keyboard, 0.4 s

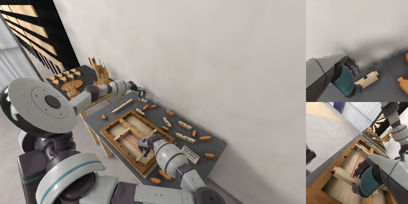R -122 976 601, 4 100 4, -73 0 68, 19, tips 21 37 153, 34 76 155, 9 78 154. L -197 1004 1355, 0 100 1, -57 1 -82, 33, tips 21 -31 153, 34 -84 154, 9 -85 155. Base. Camera 1848, -4 63 78, 100 6 0

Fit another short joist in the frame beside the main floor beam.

R> a1 f10 s1 e2 j1 x15 L> a1 f23 s1 q1
